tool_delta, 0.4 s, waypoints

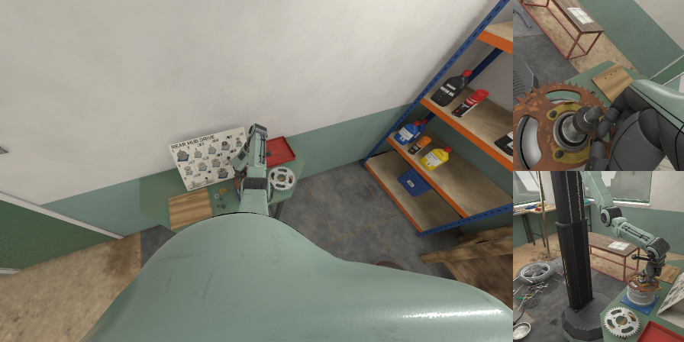R -66 849 523, 6 100 6, -80 9 -59, 1, tips 22 40 129, 25 68 130, 8 52 85, -13 49 75. Base. Head -14 58. Camera 993, 0 84 53, 100 0 0

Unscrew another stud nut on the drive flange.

R501502500500496447499t501509496i502492496m500500493r500501495
